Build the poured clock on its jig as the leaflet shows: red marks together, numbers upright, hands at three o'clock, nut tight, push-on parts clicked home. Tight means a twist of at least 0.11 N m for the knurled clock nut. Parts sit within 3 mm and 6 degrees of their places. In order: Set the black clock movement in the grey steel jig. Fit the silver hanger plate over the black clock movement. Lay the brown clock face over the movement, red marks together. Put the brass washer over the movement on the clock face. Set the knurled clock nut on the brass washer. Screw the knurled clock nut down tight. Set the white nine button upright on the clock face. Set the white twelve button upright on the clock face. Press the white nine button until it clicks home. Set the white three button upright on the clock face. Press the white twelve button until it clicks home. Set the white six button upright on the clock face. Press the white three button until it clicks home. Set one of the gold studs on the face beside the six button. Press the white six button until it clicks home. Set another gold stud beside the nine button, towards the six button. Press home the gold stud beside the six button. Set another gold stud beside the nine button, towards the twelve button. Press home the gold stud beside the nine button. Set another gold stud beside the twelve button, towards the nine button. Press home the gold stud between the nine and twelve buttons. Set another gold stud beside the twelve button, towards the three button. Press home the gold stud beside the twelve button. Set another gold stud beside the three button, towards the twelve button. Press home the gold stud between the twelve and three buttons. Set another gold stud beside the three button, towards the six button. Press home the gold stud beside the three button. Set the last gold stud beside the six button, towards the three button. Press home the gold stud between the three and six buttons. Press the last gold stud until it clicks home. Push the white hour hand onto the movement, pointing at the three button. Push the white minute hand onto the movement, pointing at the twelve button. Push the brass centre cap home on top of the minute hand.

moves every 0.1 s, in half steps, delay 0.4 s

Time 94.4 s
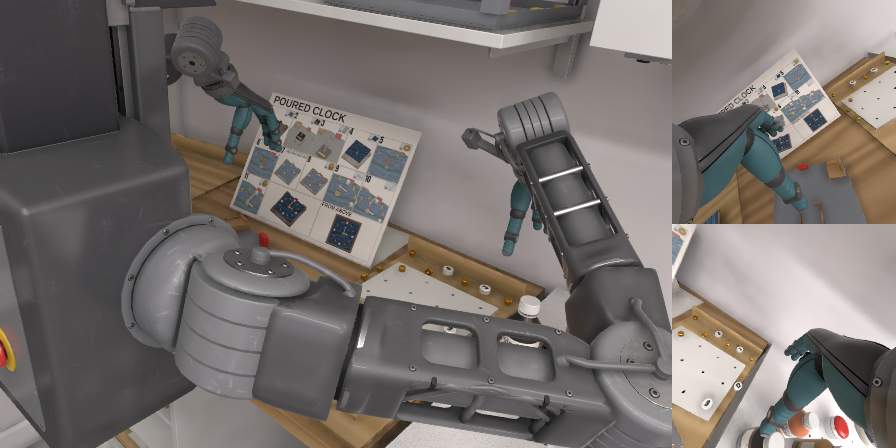C526 R577602444500600499567500574096t515488623i521606624m504606625r487607622e563585340 L467596506501600500433500426096t515512623i521394624m504394625r488393622e369584510

hold
Rm500498500
Ri498500500m500481499r500489501
Ri496500500m500456485r500458494
Ri495500500m502444462r502436467
Rm502457456r503448447
Ri498500500m502481467r502476456
Rr501495477
Rm500499493r500499493
Rm500500496r500500495
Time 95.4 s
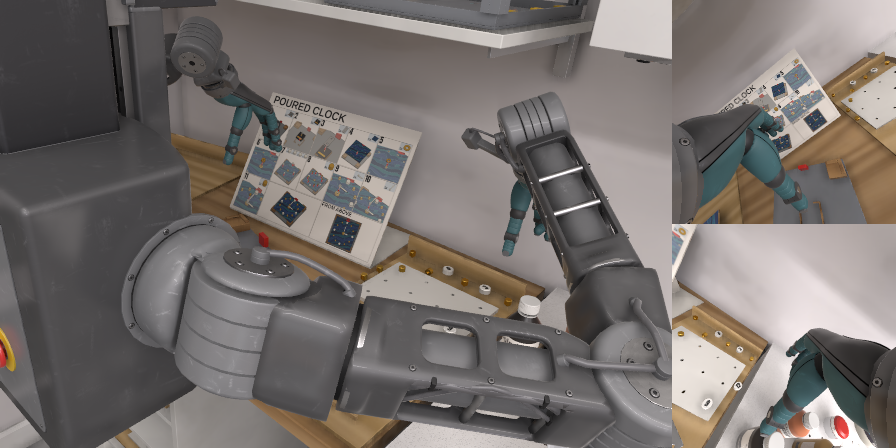C526 R577602444500600499567501574077t515488623i517605624m505554601r488552605e563585340 L467596506501600500433500426096t515512623i521394624m504394625r488393622e369584510

hold
Li501500500r500511501
Li502500500m501500500r500542494
Lm502500500r502564467
Li502500500r503553447
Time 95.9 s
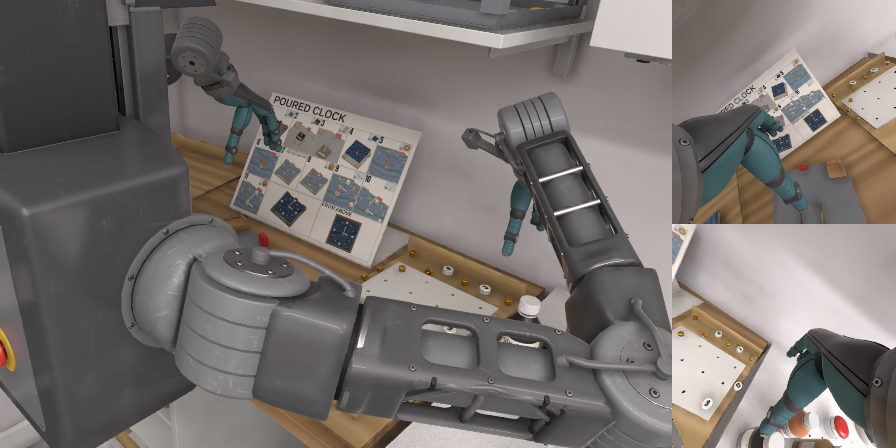C526 R577602444500600499567501574072t515488623i516605624m506544575r490540567e563585340 L467596506501600500433500426096t515512623i521394624m504394625r487393622e369584510

hold
Lr501503475
Lr500500492
Lr500499496
hold
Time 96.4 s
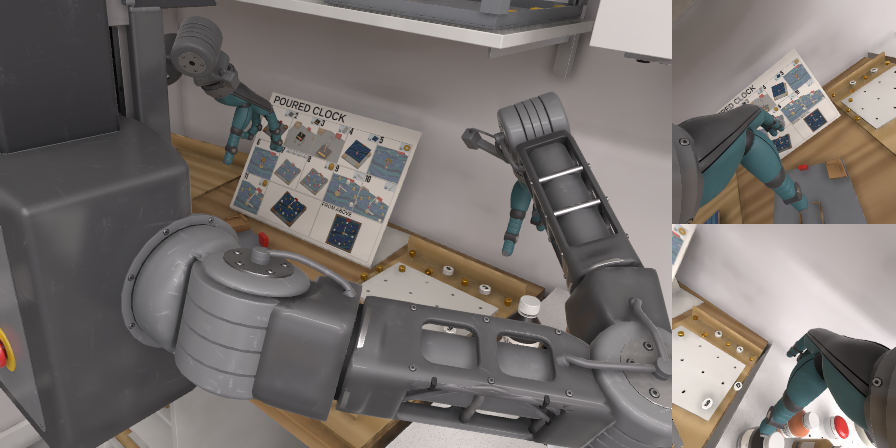C526 R577602444500600499567501574072t515488623i516605624m506544575r490540566e563585340 L467596506501600500433500426096t515512623i523395624m506394625r490460582e369584510

hold
R500502500e500494497 L500502500e496494499
Re499488494 Le492488497
Re498484493 Le491484496
Re498484493 Le491482496
Re498482493 Le491480496
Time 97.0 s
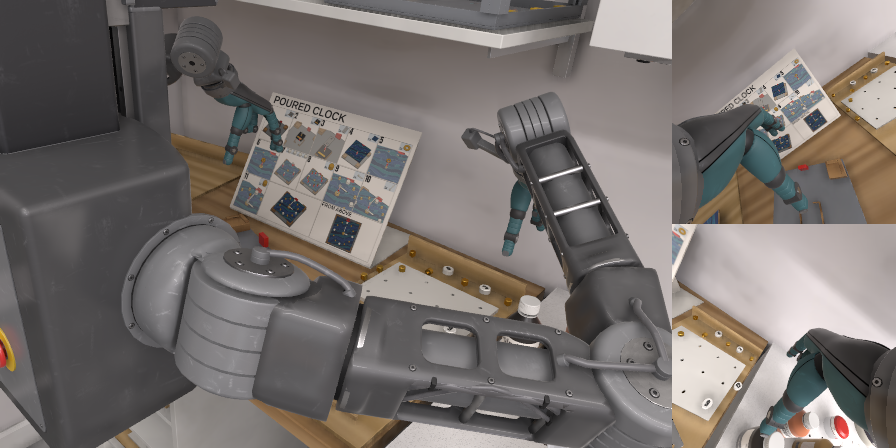C526 R577602444500600499567501574072t515488623i516605624m506544575r490540566e563585340 L467596506501600500433500426096t515512623i524395624m506394625r490460566e369584510

Re498480493 Le489478494
Re499474492 Le489474494
Re497474490 Le488472496
Re498474493 Le489474494
Re496472492 Le489470494
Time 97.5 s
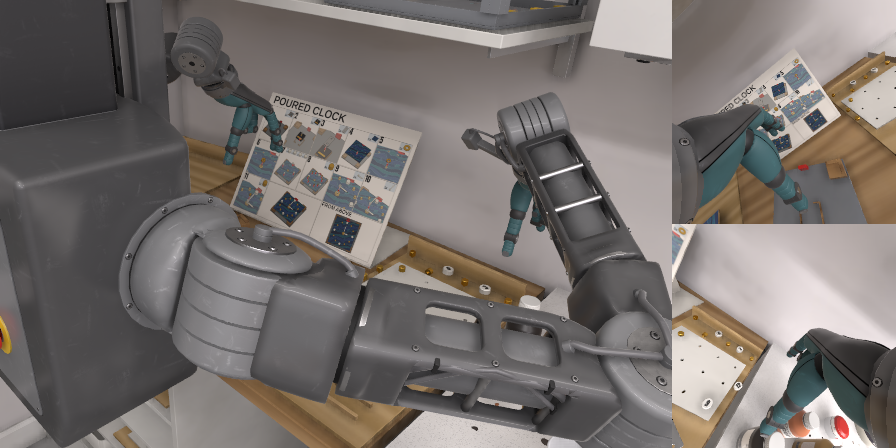C526 R577602444500600499567501574072t515488623i516605624m506544575r490540566e563581339 L467596506501600500433500426096t515512623i524395624m506394625r490460566e367580509

Re496470492 Le489468494
Re498472493 Le489468494
Re496474495 Le492474494
R502502501e496472495 Le492472494
Re496470495 L502500501e492468494
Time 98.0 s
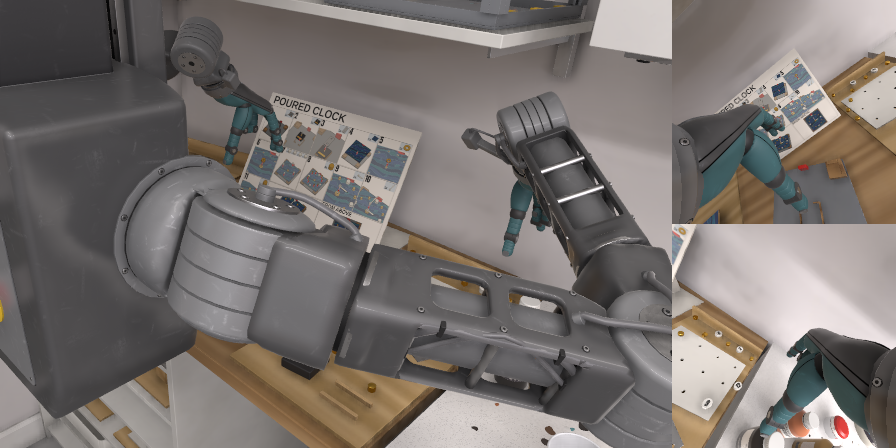C526 R577602444500600499567501574072t515488623i516605624m506544575r490540566e562575337 L467596506501600500433500426096t515512623i524395624m506394625r490460566e364573508

Re496468495 Le492466494
Re496468495 Le492466494
Re496468495 Le492466494
Re495468496 Le494466495
Re497468498 L500498500e494466495
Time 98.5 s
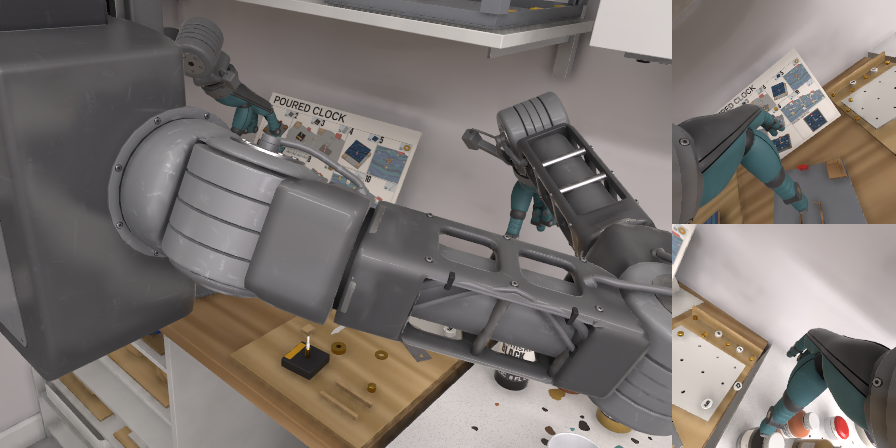C526 R577602444500600499567501574072t515488623i516605624m506544575r490540566e561567336 L467596506501600500433500426096t515512623i524395624m506394625r490460566e362566506

Re497470498 Le495468496
R500498500e497472498 Le496472495
Re496476499 Le496476495
Re497480500 Le498480496
L500500500
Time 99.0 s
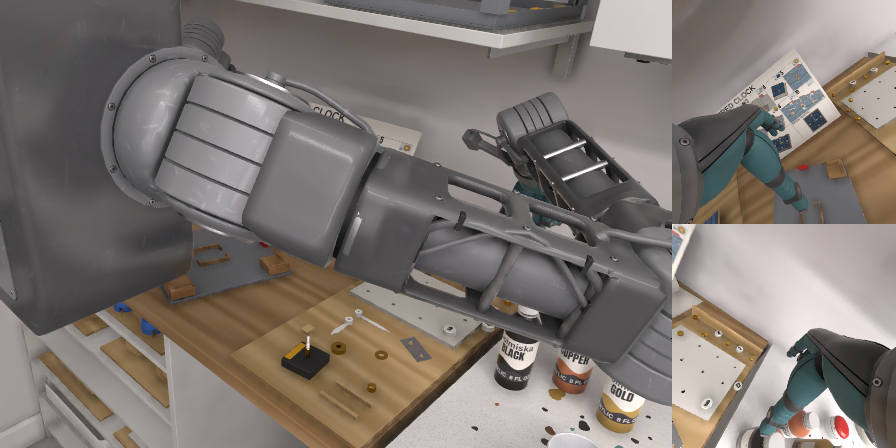C526 R577602444500600499567501574072t515488623i516605624m506544575r490540566e560559335 L467596506501600499433500426096t515512623i524395624m506394625r490460566e360557505

Re500490500 L500498500e500488500
Le501492498
hold
hold
hold
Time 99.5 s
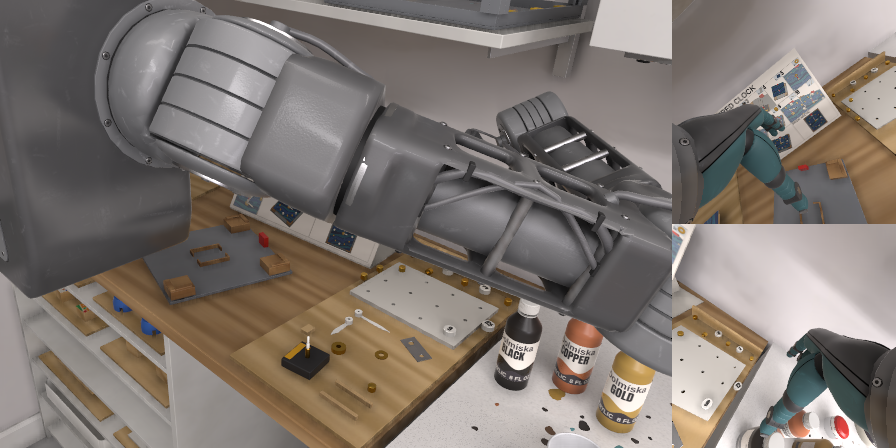C526 R577602444500600499567501574072t515488623i516605624m506544575r490540566e560553334 L467596506501600500433500426096t515512623i524395624m506394625r490460566e359551504

hold
hold
Re496512502
Re489532502
Re483548502
Re481552506
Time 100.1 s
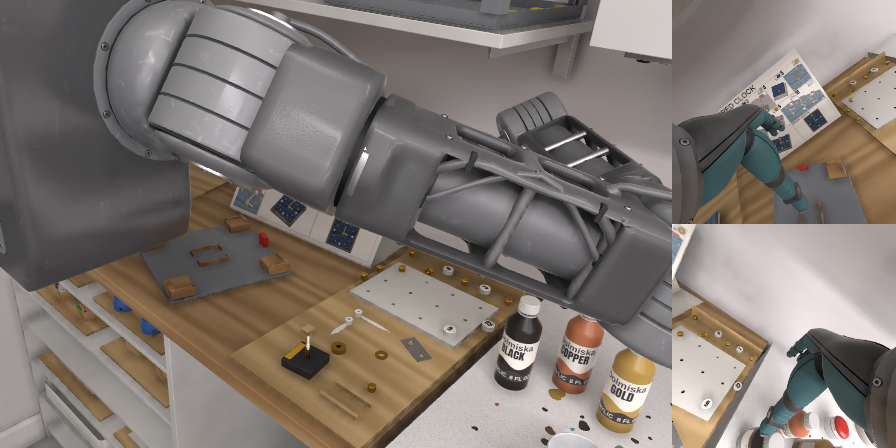C526 R577602444500600499567501574072t515488623i516605624m506544575r490540566e560552334 L467596506501600500433500426096t515512623i524395624m506394625r490460566e359550504

Re478554509
Re474556511
Re470558513
Re468560516
Re463562520
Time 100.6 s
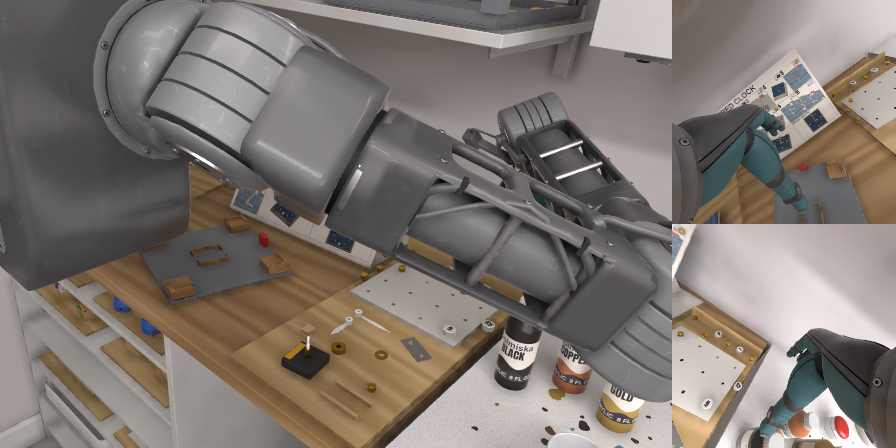C526 R577602444500600499567501574072t515488623i516605624m506544575r490540566e557560335 L467596506501600499433500426096t515512623i524395624m506394625r490460566e359550504

Re459562524
Re459554524
hold
hold
hold
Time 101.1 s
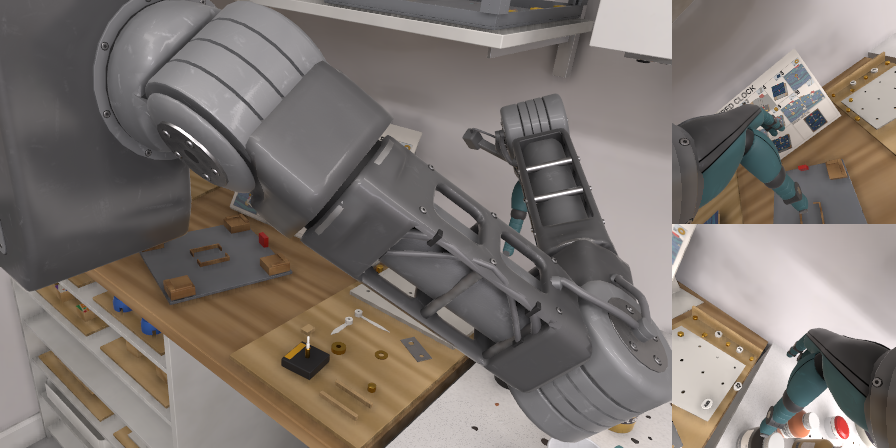C526 R577602444500600500567501574072t515488623i516605624m506544575r490540566e549575338 L467596506501600500433500426096t515512623i524395624m506394625r490460566e359550504

R500500500
hold
hold
Re513484492
Re528466483
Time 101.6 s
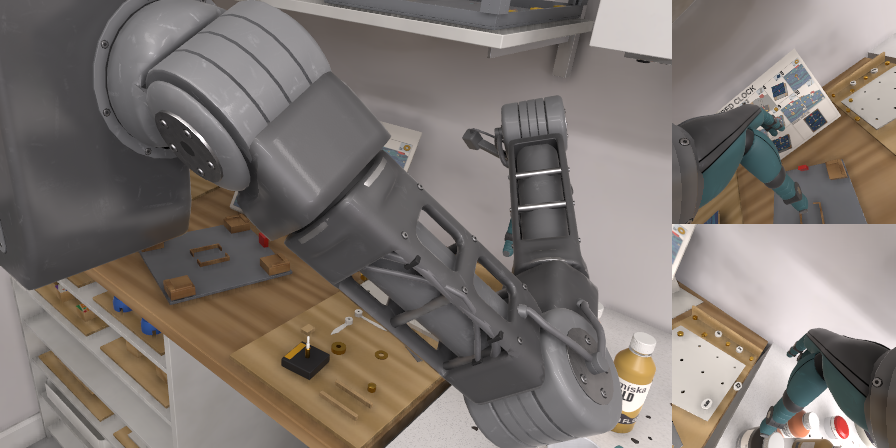C526 R577602444500600499567501574072t515488623i516605624m506544575r490540566e544582341 L467596506501600500433500426096t515512623i524395624m506394625r490460566e359550504

Re534454481
R500498500e530454483
R494498491500496500500t500511501i499489501e525454474 L501500498500504500500t500489501i500515501m500512500
R487500478503490500500e515462456 L505500494500510500500
R477502458505484496500t500513501i500491501e505468434 L508502489500518500500t500487501i500513500m500512500
R468502443506478495500t500505500i500494500 L512502484500526500500t500488500i500510500m500512500
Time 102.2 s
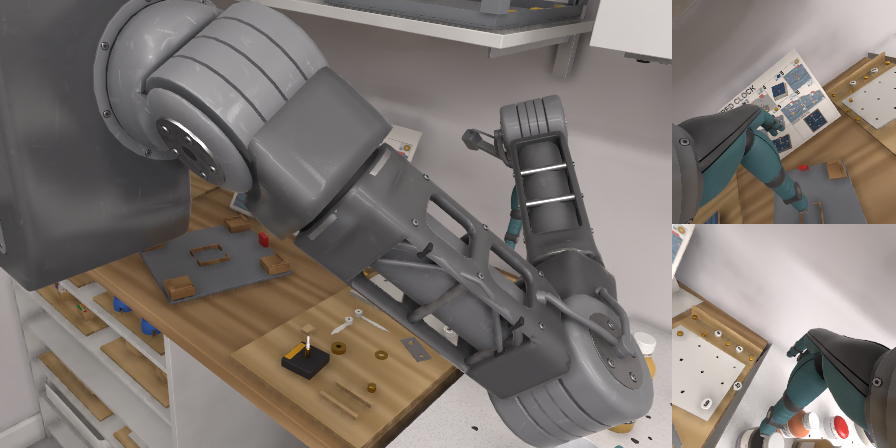C526 R577602444500600499567500574072t515488623i516605624m506544575r490540566e548577339 L467596506501600500433500426096t515512623i524395624m506394625r490460566e359550504

R460500430509472494500t500506501i500493501m500500499 L516502482500532500500t500487500i500512500m500512500
R455502419509468494500t501522500i501476500m500500497r500500497 L519502482500536500500t500488500i500512500m500512500
R452504414511466496500t500511500i500491500m500500499r500500499 L519502482500538500500t500489500i500511500m500512500
R452504417511466496500t501523498i502480498m500500497r500500497 L519504484500536500500t500489500i500511500m500512500
R453504420510466497500t499488499i499513499m500500502r500500501 L522504487500536500500t500490500i500505500m500511500
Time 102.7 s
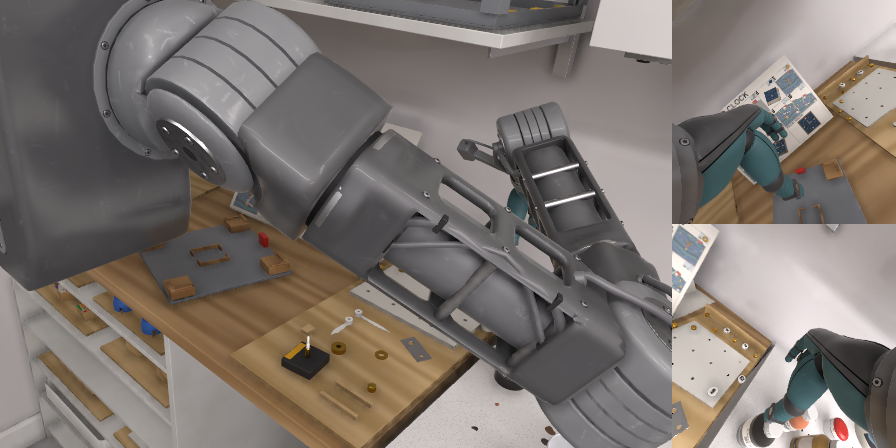C526 R572602437503600502559497580053t515501624i515594625m506544575r490540566e551567325 L468596504501600500425500434073t515498624i524412625m506408625r490460566e359550504

R452506417510464497500e480310457 L524504488500538500500t500492500i500504500m500505500
R452510414511464498500i499517500r500500502e469332474 L526502489500538500500t500497500m500503500
R451512411513464500500t500493500e458376479 L523504492500538500500i500502500
R453516415512466501500 L525506494500540500500t501489497i499507498m500507498r500500498
R459518424510470500500 L526506495500540500500t500499500i500501500m500501500r500501500
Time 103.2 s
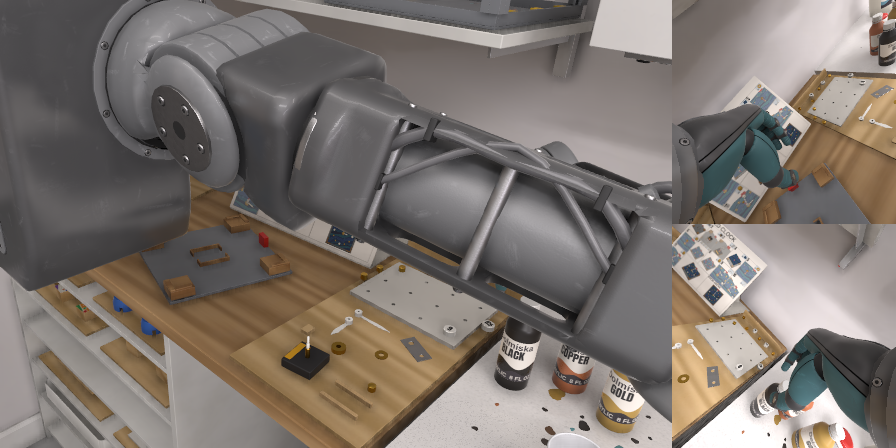C526 R560603416505599512533487593024t516520624i516574625m506544572r490540564e548535300 L473597500500600500408500462037t515480624i524429626m506428625r490460566e360550504

R468522439507476500500 L528506499500540500500i500499500
R476526459506482502500 L530508500500540500500r500500501e534502511
R486526475503488502500 L530508503500540500500e537504510
L531508506500538500500
R500504497 L531510506500538500500
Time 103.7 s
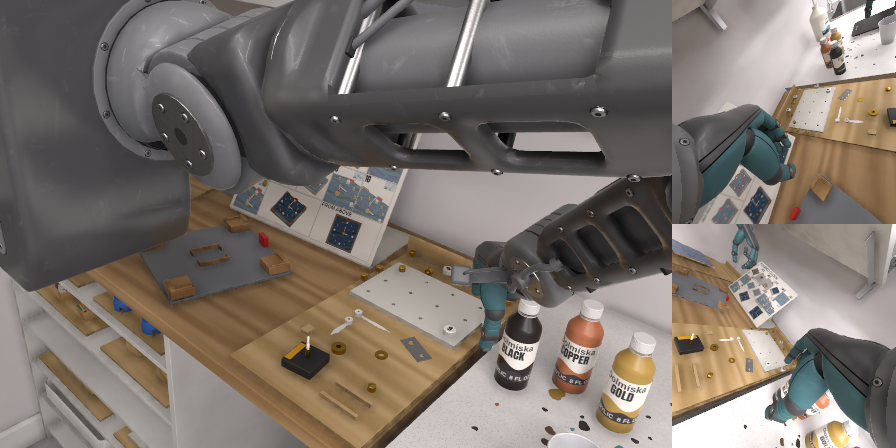C526 R548606395501597523504477597049t515503625i515590625m506544575r490540566e539505294 L480598497500600500400500496022t516471623i523434624m506434624r490460565e365552506

R500500500 L531510508500540500500
L533512510500540500500
L533514512500540500500
L536518515501540498500
L537520518501538498500
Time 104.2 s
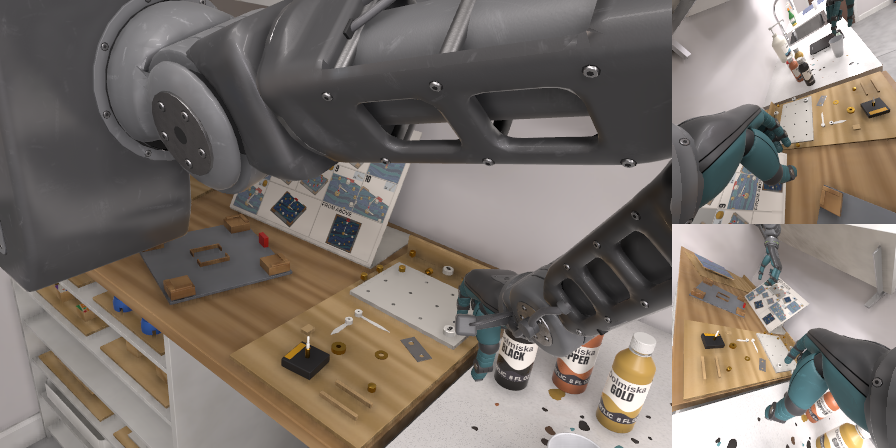C526 R545610389498597526495474596049t515503625i515590625m506544575r490540566e538504294 L487600498500600500405500530030t515476624i524431625m506431625r490460566e375554508

L534524518500536500500
L531528516500534500500
L526534515500528500500
L519536512500520500500
L511532508500510500500
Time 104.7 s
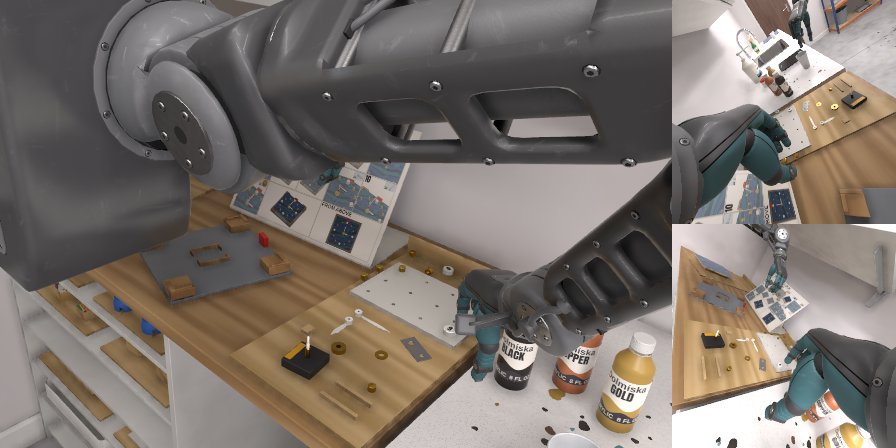C526 R545610389498597526495474596049t515503625i515590625m506544575r490540566e538504294 L496604501500600500421500561030t515476624i524431625m506431625r490460566e390558508

L505518504501504498500
hold
hold
hold
R499500502
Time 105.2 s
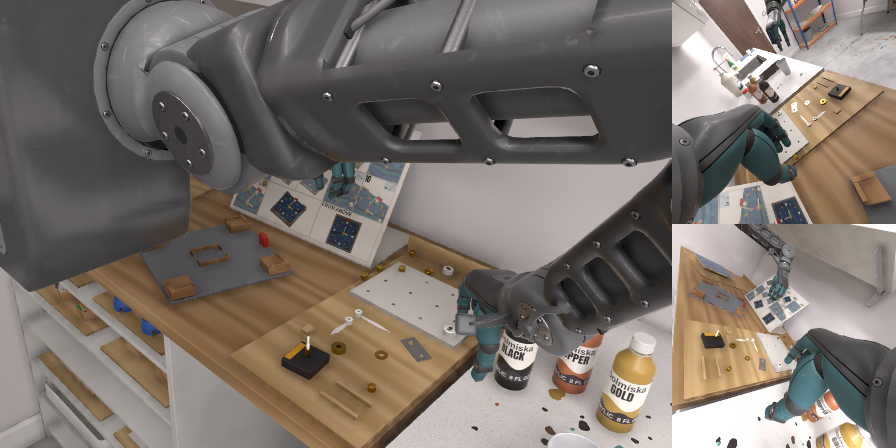C526 R545610389498597526495474596049t515503625i515590625m506544575r490540566e538504294 L502612505500600500436500576030t515476624i524431625m506431625r490460566e403561506

R498498503500502503500
R494496508504506508500
R492494514506510515500
R487492520509514522500
R486490525508516529500
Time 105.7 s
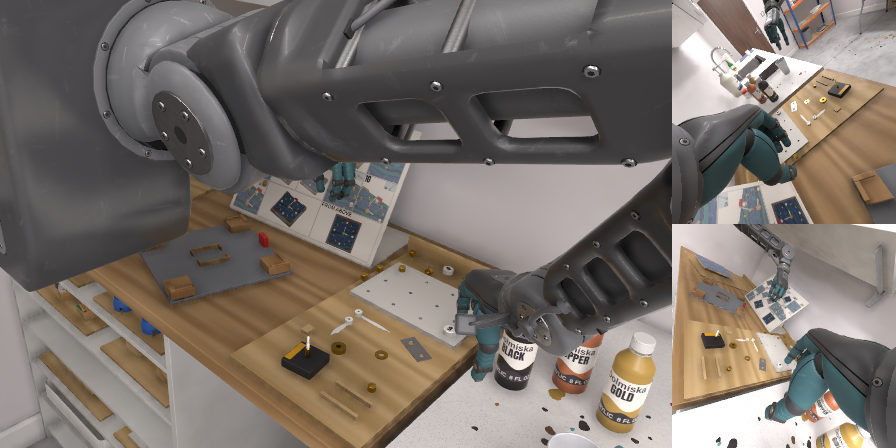C526 R544610390498597526495474596049t515503625i515590625m506544575r490540566e538504294 L503613505501600500436500577030t515476624i524431625m506431625r490460566e403562506

R484486528510520533500
R485482534513522540500 L500500500
R483476540515526546500
R488472543517528550500
R489468544518530556500
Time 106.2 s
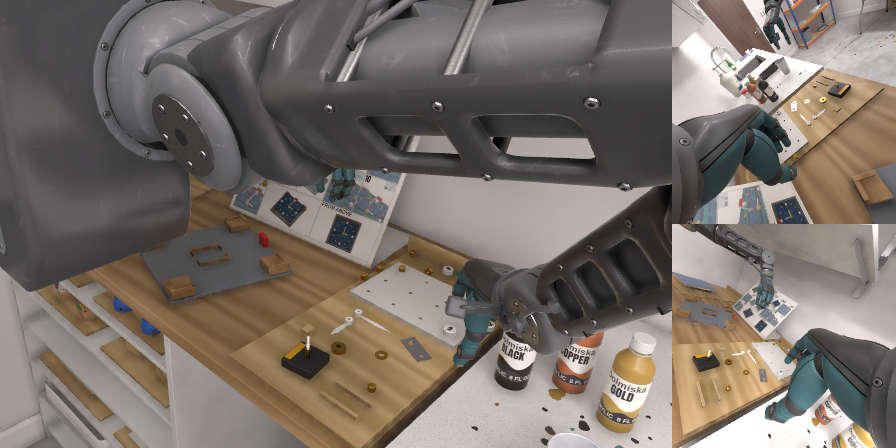C526 R541608395484593533511469594049t515503625i515590625m506544575r490540566e539507294 L502613505501600500436500577030t515476624i524431625m506431625r490460566e403562506

R494466548519532562500e514530505
R498462549520536567500
R506460549523538572500
R513456550525538576500
R522458547526538579500
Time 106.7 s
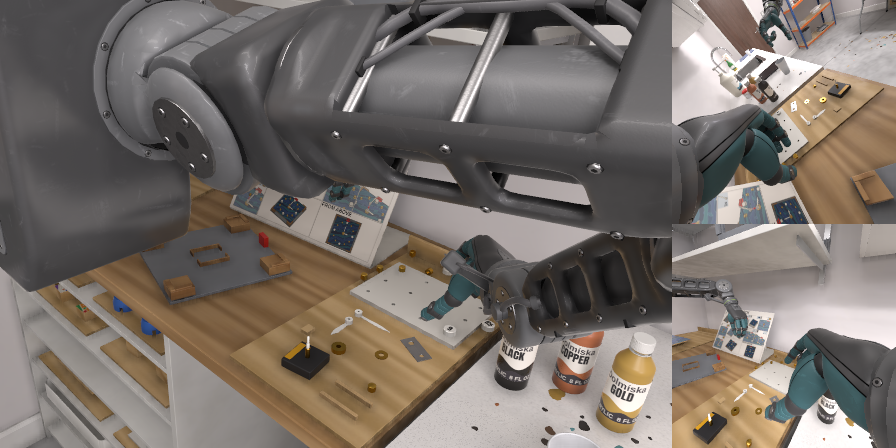C526 R537600406457574552548469582049t515503625i515590625m506544575r490540566e541514293 L502613505501600500436500577030t515476624i524431625m506431625r490460566e403562506

R532460544527540585500
R540466540527540588500
R546474535527542590500
R553484530528542593500
R558498523528544596500
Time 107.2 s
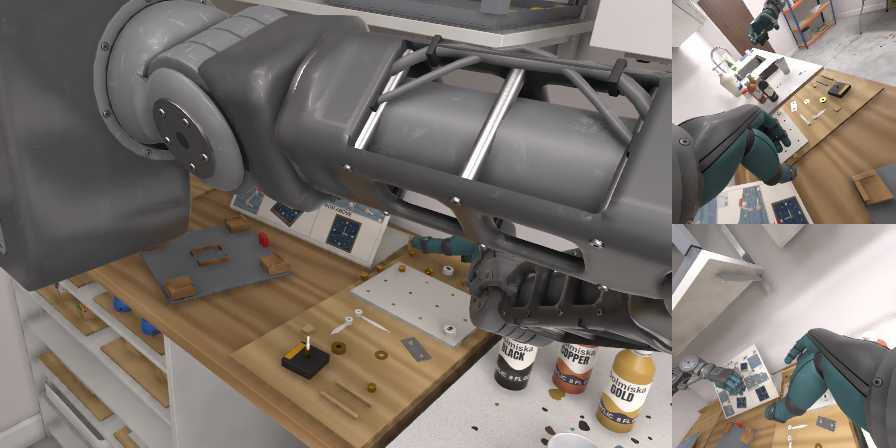C526 R540588420446525580583500556049t515503625i515590625m506544575r490540566e544524295 L502613505501600500436500577030t515476624i524431625m506431625r490460566e403562506

R558510519528544596500
R553526512527546598500
R548540509527546598500
R538552506524546598500
R527560508523544597500e506548529
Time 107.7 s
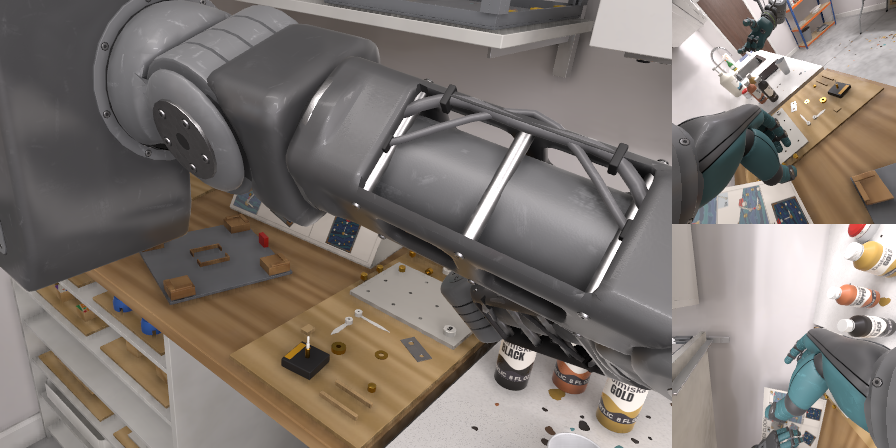C526 R554581428484470594575558532049t515503625i515590625m506544575r490540566e547537299 L502613505500600500436500577030t515476624i524431625m506431625r490460566e403562506

R510566510522542594500e506546532
R495570514519540592500
R478570516516538589500
R461568518513536587500
R447566520510534587500e503540540
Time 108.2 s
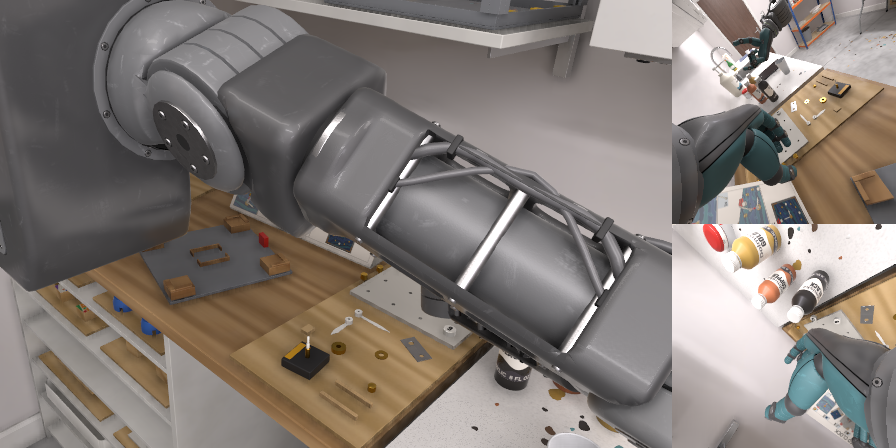C526 R567593430552465578517593531049t515503625i515590625m506544575r490540566e548550305 L502613505500600500436500577030t515476624i524431625m506431625r490460566e403562506

R433560522507532585500e503534542
R424552521502530581500e502532541
R411548519499528579500e499534542
R405538517497526575500e497532540
R401528516493524570500e497530540
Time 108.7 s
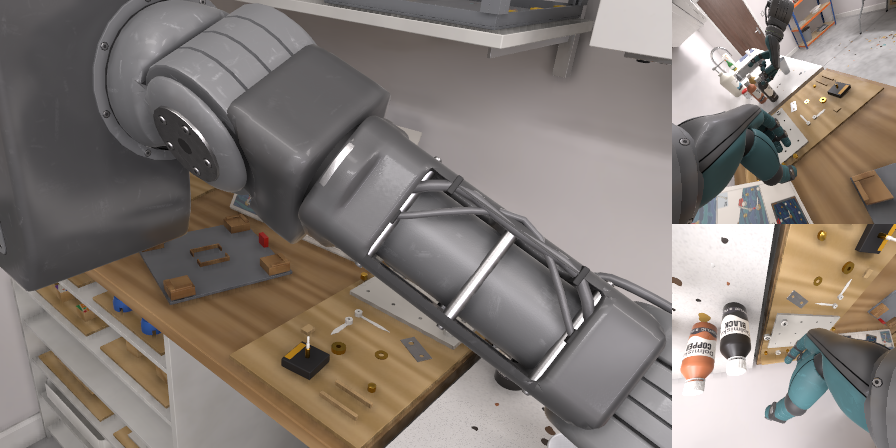C526 R559612433585512552460579547049t515503625i515590625m506544575r490540566e549563314 L502613505500600500436500577030t515476624i524431625m506431625r490460566e403562506

R399518515491520566500e497526540
R399510512488518563500e496524539
R401502509486514559500e495520536
R405494507485512554500e496518535
R412490504486510549500e496518532
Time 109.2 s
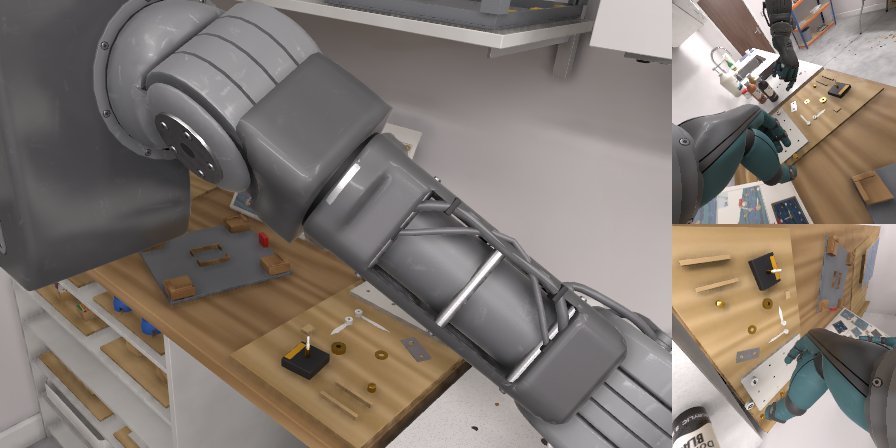C526 R535624437569566531432543559049t515503625i515590625m506544575r490540566e548571325 L502613505500600500436500577030t515476624i524431625m506431625r490460566e403561506

R417486501485510544500e496516529
R426482499486508539500e495512526
R434480498486504535500e495510524
R445482496488504529500e497508520
R452482497489502524500
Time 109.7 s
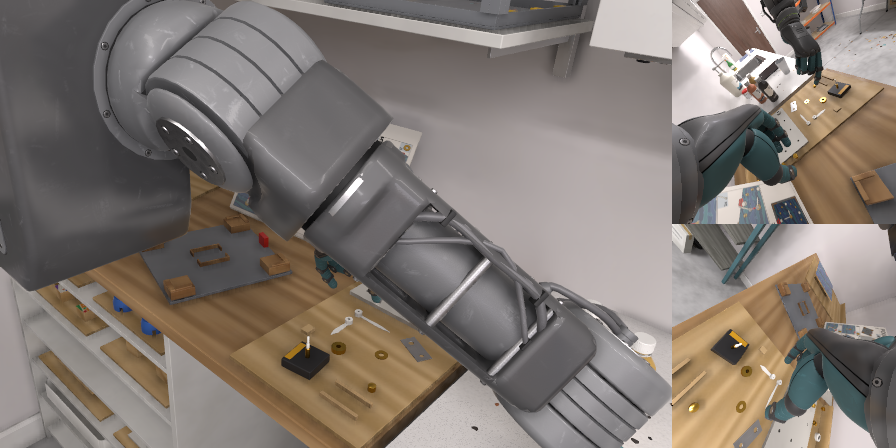C526 R509625438532594515425515565049t515503625i515590625m506544575r490540566e547576334 L502613505500600500436500577030t515476624i524431625m506431625r490460566e403562506

R462484497490502520500
R472488497492502514500
R480492497494500511500
R488496499
R497498500499500502500
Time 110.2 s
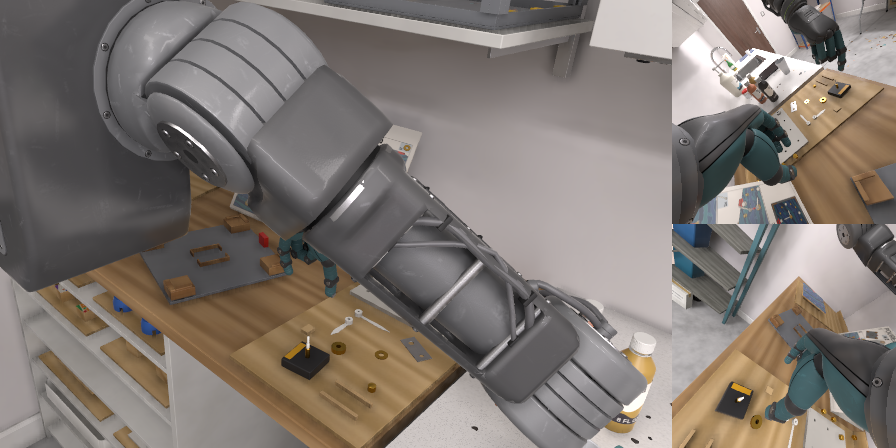C526 R493620437506600504426502567049t515503625i515590625m506544575r490540566e546579340 L502613505500600500436500577030t515476624i524431625m506431625r490460566e403562506

hold
R500500500
hold
R501500498
R511504496500496500500
R522512491500492500500
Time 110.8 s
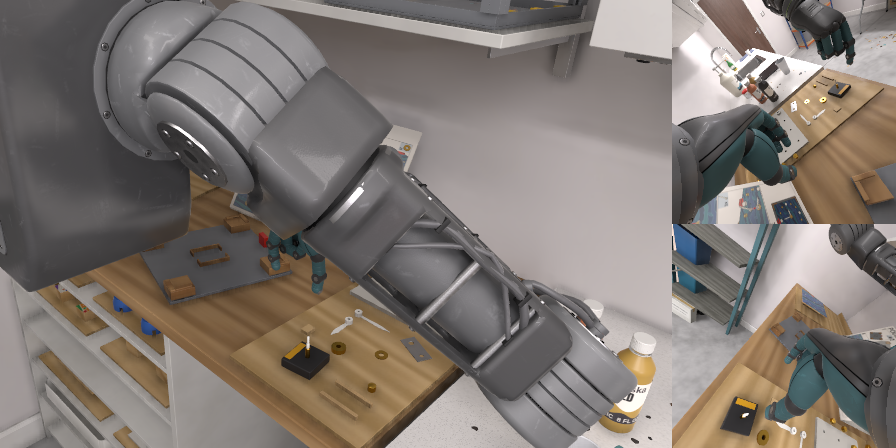C526 R490618437500600500426500567049t515503625i515590625m506544575r490540566e546580342 L502613505501600500436500577030t515476624i524431625m506431625r490460566e403562506

R532528487500488500500
R535544486499486502500
R532562487499486502500
R526572489500488500500
R516570492500492500500
R508560496500496500500
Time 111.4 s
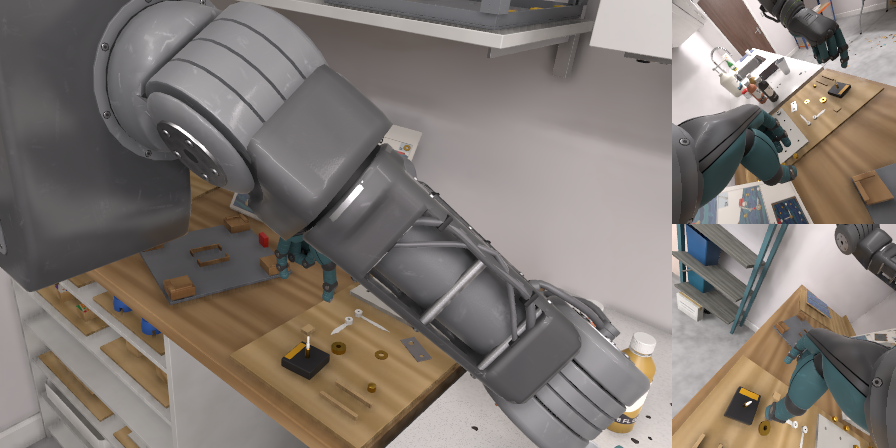C526 R494622435500600500422500562049t515503625i515590625m506544575r490540566e547579339 L503613505501600500436500577030t515476624i524431625m506431625r490460566e403562506

R503546500
R503532500
R501516498
hold
R500500500
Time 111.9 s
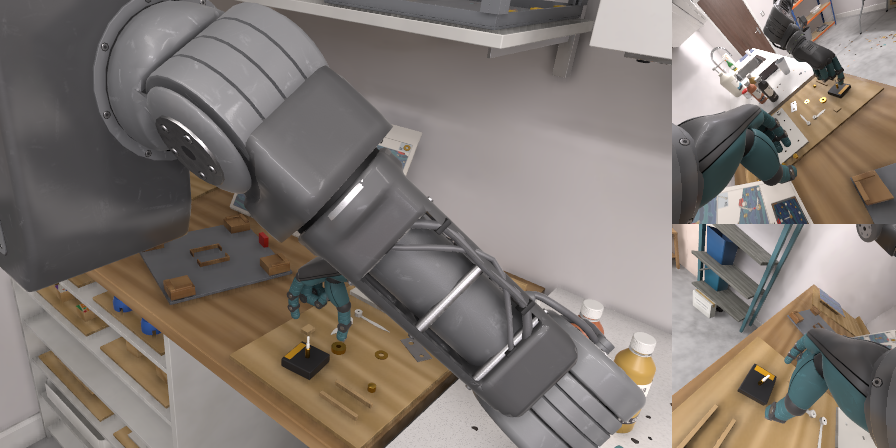C526 R499639433499600500417500556049t515503625i515590625m506544575r490540566e545580336 L502613505501600500436500577030t515476624i524431625m506431625r490460566e403562506

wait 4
R494506498
R488516496
R485524494
R486528492
R487528490
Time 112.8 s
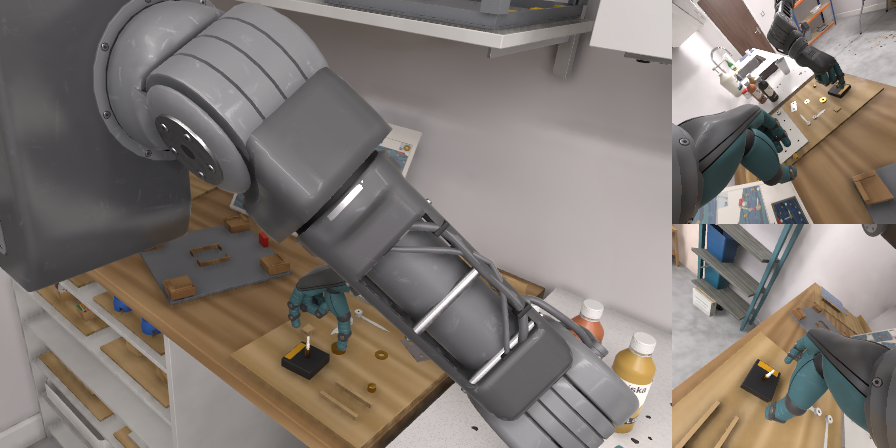C526 R499642433500600500417500556049t515503625i515590625m506544575r490540566e544581336 L502613505501600500436500577030t515476624i524431625m506431625r490460566e403562506

R488528489
R493522492
R496518495
R497510498
hold
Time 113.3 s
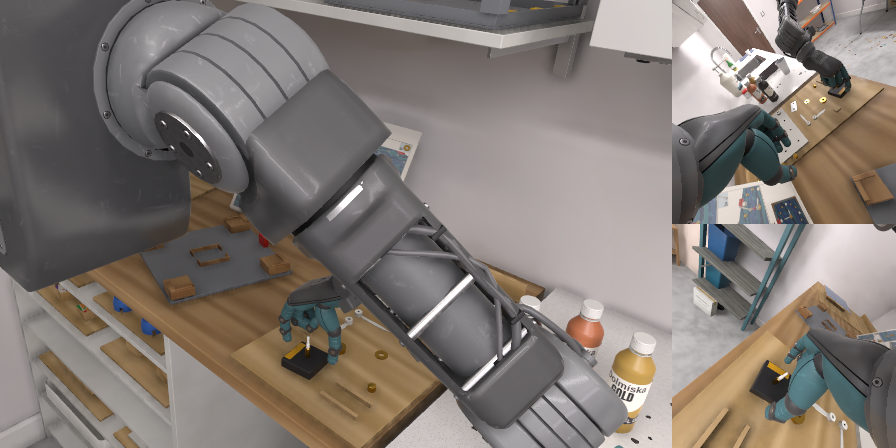C526 R496648431500600500417500556049t515503625i515590625m506544575r490540566e542583336 L502613505501600500436500577030t515476624i524431625m506431625r490460566e403562506

hold
hold
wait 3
R500500500500498500500t500504500i500494500
R500502500
R499502502t500504500i500494500
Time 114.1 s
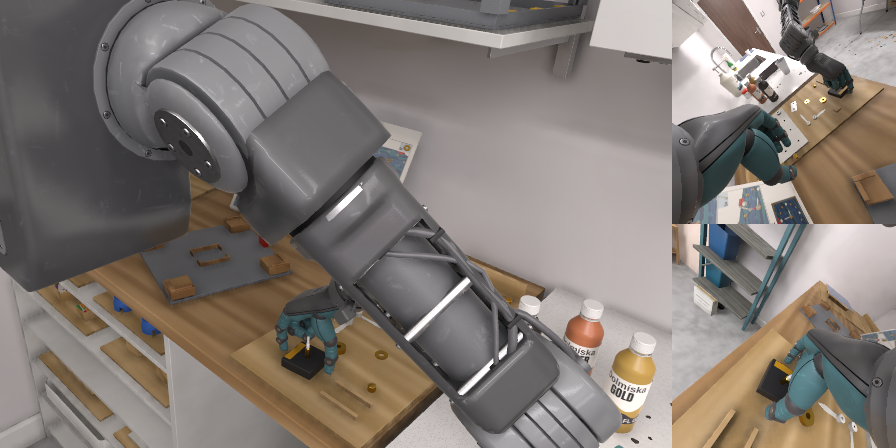C526 R495651430500600500417500556049t515503625i515590625m506544575r490540566e541584335 L502613505501600500436500577030t515476624i524431625m506431625r490460566e403562506

Rt500504500i500494500
R500500500i500495500
Rt500503500i500495500
Rt500503500i500495500
Rt500503500i500495500
Rt500499500i500499500
